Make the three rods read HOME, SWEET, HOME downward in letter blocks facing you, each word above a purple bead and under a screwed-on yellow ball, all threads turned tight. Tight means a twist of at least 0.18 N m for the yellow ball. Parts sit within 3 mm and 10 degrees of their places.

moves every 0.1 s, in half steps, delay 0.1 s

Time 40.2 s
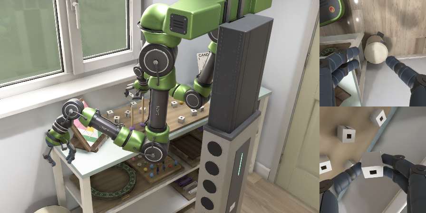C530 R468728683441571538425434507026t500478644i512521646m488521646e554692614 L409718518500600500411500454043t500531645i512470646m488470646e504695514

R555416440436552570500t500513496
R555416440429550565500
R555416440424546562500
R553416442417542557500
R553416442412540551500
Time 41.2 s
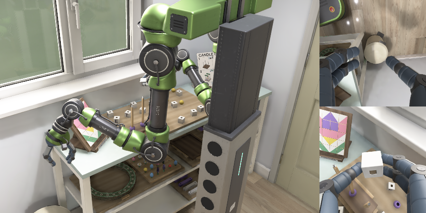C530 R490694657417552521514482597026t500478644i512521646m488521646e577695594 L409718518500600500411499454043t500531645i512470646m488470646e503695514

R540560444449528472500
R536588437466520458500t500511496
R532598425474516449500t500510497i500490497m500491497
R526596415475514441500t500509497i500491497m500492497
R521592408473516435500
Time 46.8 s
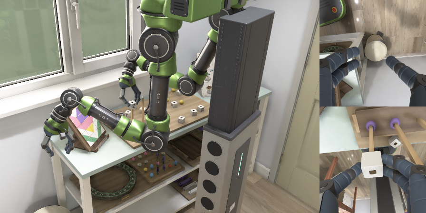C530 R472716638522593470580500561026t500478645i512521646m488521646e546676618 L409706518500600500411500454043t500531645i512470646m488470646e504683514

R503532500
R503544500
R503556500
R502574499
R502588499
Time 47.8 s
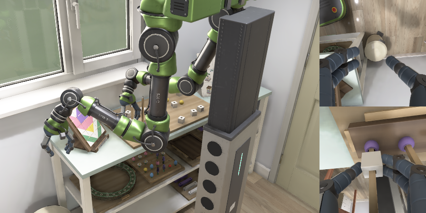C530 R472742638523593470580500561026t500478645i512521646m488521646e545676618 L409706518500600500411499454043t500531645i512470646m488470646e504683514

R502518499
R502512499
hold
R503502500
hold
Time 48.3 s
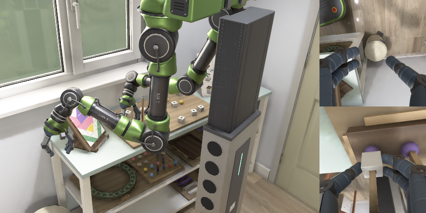C530 R472746638522593470580500561026t500478645i512521646m488521646e545676619 L409706518500600500411499454043t500531645i512470646m488470646e504683514

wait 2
R502498499500502500500t500510497i500492498m500492498
Rt500503499i500497499m500497499
R502498499502502499500t500499500i500501500m500501500
R502494499502502499500t500498500i500502500m500502500
R503480500500500500500t500497500i500503500m500503500
R503460500
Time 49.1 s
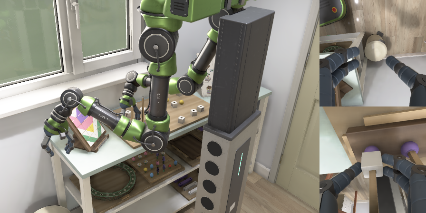C530 R472746638523593470580499560030t500476645i512522646m488523646e545676619 L409706518500600500411499454043t500531645i512470646m488470646e504683514

R503428500498498501500t500498500m500502500
R502398499i500503500m500502500
R502374499t500499500
R501366502
R500376513m500501500
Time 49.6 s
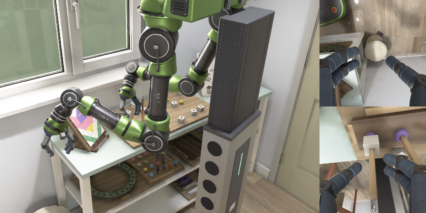C530 R472730638522593470580500560035t500473645i512526647m488526646e546677618 L409706518500600500411499454043t500531645i512470646m488470646e504683514

R500396531500502500500
R495436563500504500500t500499500
R495476592502508499500
R495512615502510499500
R501534622502514499500
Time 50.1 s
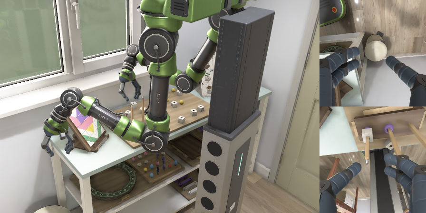C530 R471711647521593470581500558037t500472645i512527647m488526646e542674623 L409706518500600500411500454043t500531645i512470646m488470646e504683514

R521548617501522502500
R540554607504530502500
R563560590504538502500
R577562579504544502500
R586564572501546502500
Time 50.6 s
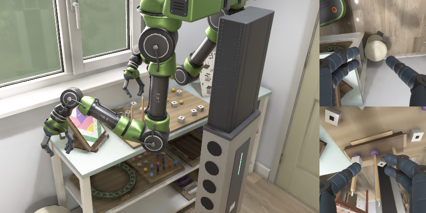C530 R476721671516593468590500543038t500472645i512527647m488527646e542670634 L409706518500600500411500454043t500531645i512470646m488470646e504683514

R588564570501548502500
R586564572500548500500
R585566570500546500500
R581566565499542498500
R572566557499538498500
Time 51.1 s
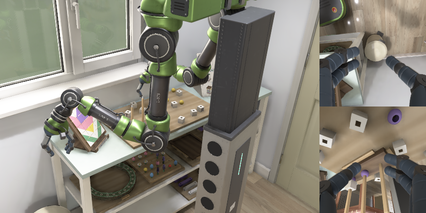C530 R493735687503593464600500509038t500472645i512527647m488527646e553673635 L409706518500600500411499454043t500531645i512470646m488470646e504683514

R554556541499528498500
R534544526500518500500
R517524512500510500500
hold
hold
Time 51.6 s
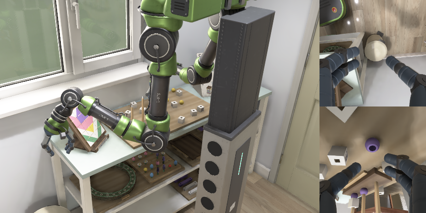C530 R504747696496593462599500489038t500472645i512527647m488527646e558673638 L409706518500600500411499454043t500531645i512470646m488470646e504683514

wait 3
R499498498
hold
hold
R500498497
hold
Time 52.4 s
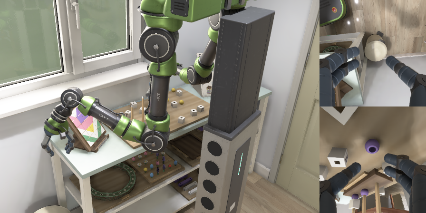C530 R504747696496593463599500488038t500472645i512527647m488527646e558673638 L409706518500600500411499454043t500531645i512470646m488470646e504683514

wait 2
R502510499
R502524499
R502536499501498502500
R502540499
R502540499
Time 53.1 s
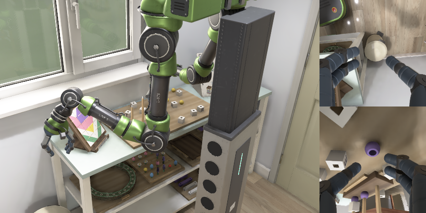C530 R504750696496593463599500488038t500472645i512527647m488527646e557672639 L409706518500600500411499454043t500531645i512470646m488470646e504683514

R502534499
R502524499
R500516497
R502508499
hold
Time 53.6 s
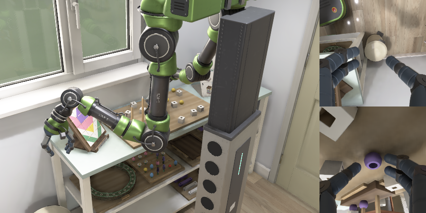C530 R504757696496593463599500489038t500472645i512527647m488527646e556671642 L409706518500600500411499454043t500531645i512470646m488470646e504683514

hold
hold
R500500497t500503500i500496500m500496500
R500502497t500509500i500495500
Rm500496500
R500502500t500504500i500495500m500496500
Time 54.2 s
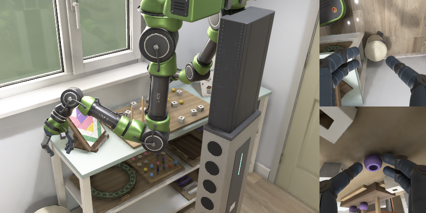C530 R504758696496593463599500489030t500477645i512523647m488524646e556670642 L409706518500600500411499454043t500531645i512470646m488470646e504683514

Rt500503500i500495500m500496500
Rt500499500i500499500m500496500
R502498499t500505499i500496499m500497499
R500496497t500517493i500487495m500489496
R500494497t500527487i500479492m500481493
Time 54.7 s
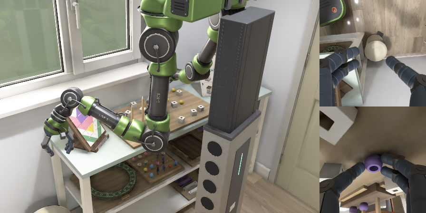C530 R504758696496593463599500489023t500480645i512521647m488520646e555670643 L409706518500600500411499454043t500531645i512470646m488470646e504683514

R500490497t500526487i500478491m500481492
R502480496t500524489m500481493
R502466493t500522490m500482493
R500440484
R497416471t500520491i500480492m500485494
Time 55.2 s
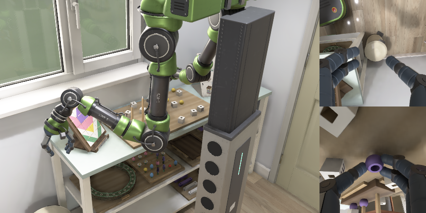C530 R504755695496593463599500489019t500483643i512521646m488518645e556671641 L409706518500600500411499454043t500531645i512470646m488470646e504683514

R496398457t500514495i500484495m500489497
R495390443500500497500t500517494i500482494m500487496
R494388435t500519492i500480493m500485495
R493388431t500522490i500478491m500483493
R493390431500500500500t500521491i500479492m500484494
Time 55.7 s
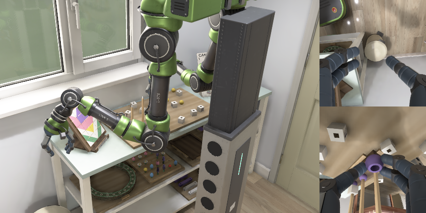C530 R503733685497593464599499489020t500483644i512521646m488518646e561678628 L409706518500600500411499454043t500531645i512470646m488470646e504683514

R493390428500500500500t500520491
R494396425502500499500
R493408421
R491438419500500497500
R492468424500500497500t500519492i500480493m500486495
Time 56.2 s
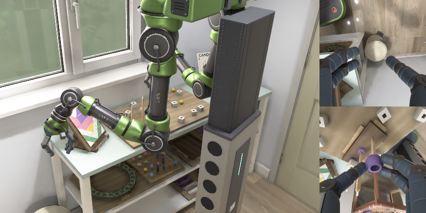C530 R501711670497594466599499489019t500483644i512521646m488518646e564681617 L409706518500600500411499454043t500531645i512470646m488470646e504683514

R495496440
R497510458502500499500t500513495i500485494m500490496
R501512479t500512496i500486495m500491497
R501508492
hold
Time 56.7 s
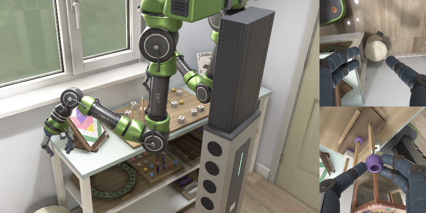C530 R500710660498594467599498489020t500482644i512521646m488518646e567682610 L409706518500600500411499454043t500531645i512470646m488470646e504683514

hold
hold
R500502500
R499508498499500498500
R499514498
R499520498500500497500
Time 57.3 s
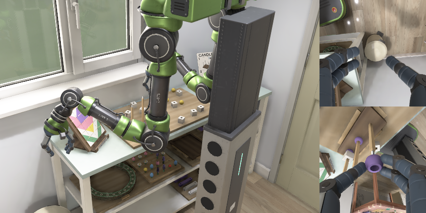C530 R500711660498594466599498489020t500482644i512521646m488518646e567682609 L409706518500600500411499454043t500531645i512470646m488470646e504683514

R502522499
R502522499
R502520499
R502518499
R503516500
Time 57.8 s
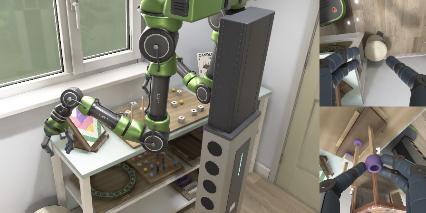C530 R499716659500594466599496489020t500482644i512521646m488518646e567682609 L409706518500600500411499454043t500531645i512470646m488470646e504683514

R503518500
R503524500
R502534499
R502548499
R502562499
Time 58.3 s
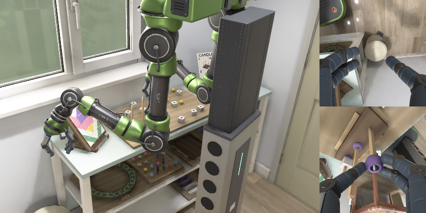C530 R499721659500594466599496489020t500482644i512521646m488518646e568682608 L409706518500600500411499454043t500531645i512470646m488470646e504683514

R502578499
R502592499
R502600499
R502600499t500513495i500485495
R502580499t500516494i500483494m500489496
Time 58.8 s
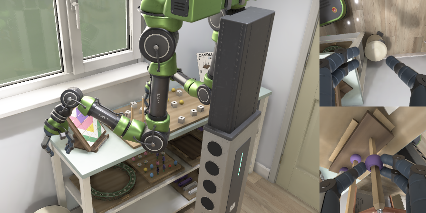C530 R499738659500594466599496489020t500482644i512521646m488518646e569682607 L409706518500600500411499454043t500531645i512470646m488470646e503683514

R502558499t500518493i500482493m500487495
R503536500t500519492i500481493m500486495
R503524500
R503516500t500518493
R500512500
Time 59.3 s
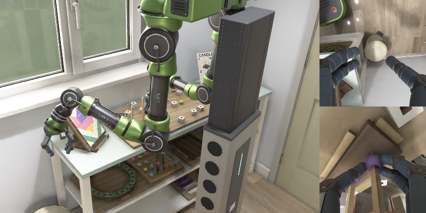C530 R499751659500594466599496489020t500482644i512521646m488518646e568682608 L409706518500600500411499454043t500531645i512470646m488470646e504683514

hold
Rt500512496i500486495m500492498
Rt500511496
hold
Ri500487495m500492497
